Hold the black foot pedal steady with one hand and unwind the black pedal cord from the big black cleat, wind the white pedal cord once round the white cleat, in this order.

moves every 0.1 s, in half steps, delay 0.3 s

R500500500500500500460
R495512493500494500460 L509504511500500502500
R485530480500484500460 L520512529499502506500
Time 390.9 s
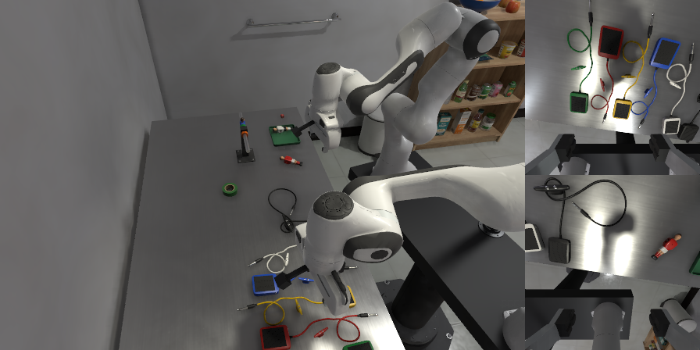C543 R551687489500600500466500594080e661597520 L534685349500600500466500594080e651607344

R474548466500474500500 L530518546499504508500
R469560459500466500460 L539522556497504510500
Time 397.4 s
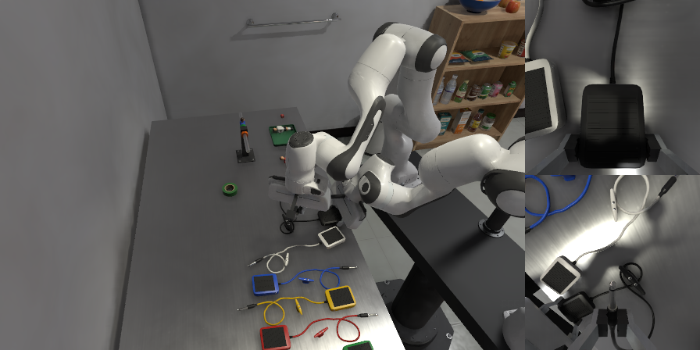C543 R530712429503600493406505534009e609600494 L567740448455589493483500599065e645624381

R521464404486504496500
R523464404486504498500
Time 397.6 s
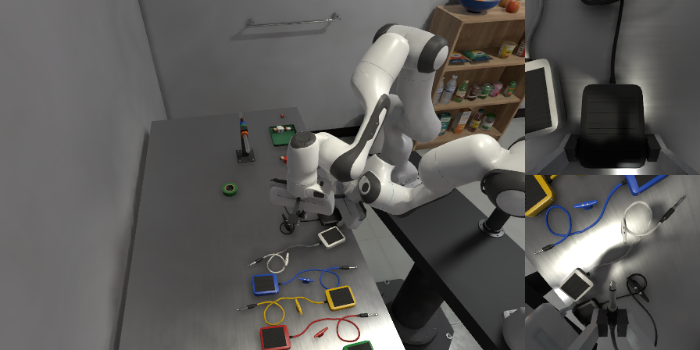C543 R531706419504599490406508534009e609600493 L567740448455589493483500599065e645624381

R523464404486506496500
R523468402486506496500
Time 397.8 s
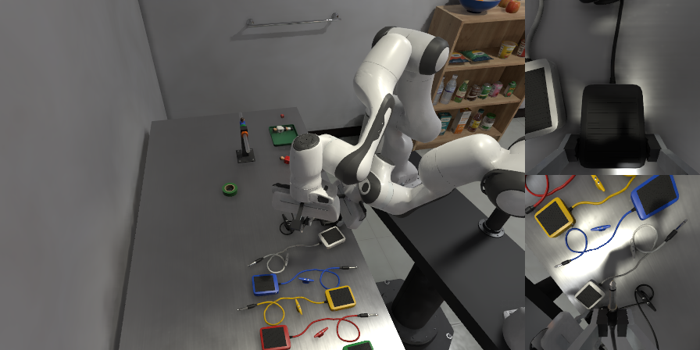C543 R534702408506599485407511536009e609601491 L567740448455589492483500599065e645624381

R521466402484504496500
R523466402484504496500
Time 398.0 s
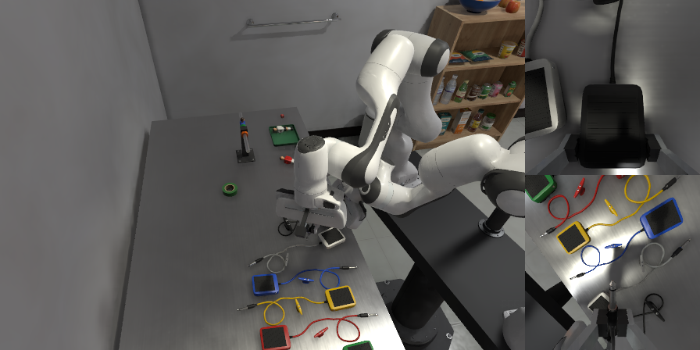C543 R536698397506598480408513537009e608602488 L567740448455589493483500599065e645624381

R523466406486506496500
R523468406486506496500
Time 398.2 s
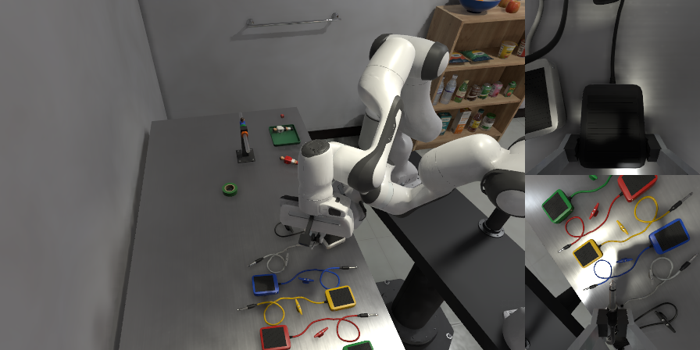C543 R539694386508597475409517538009e607603485 L567740448455589493483500599065e645624381

R520468412486504496500
R517472420488504496500
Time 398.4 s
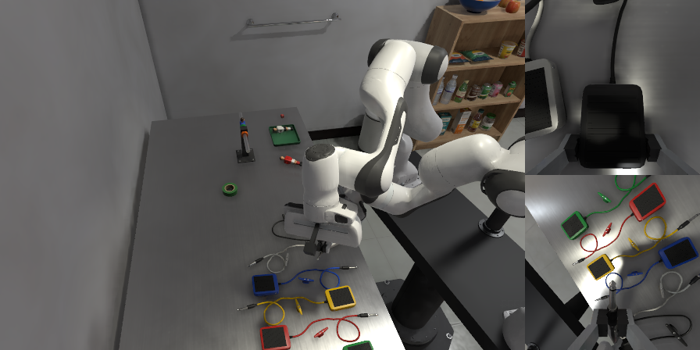C543 R541690375509595470410521539009e605605482 L567740448455589493483500599065e645624381

R515476433490504497500
R513482447492502497500
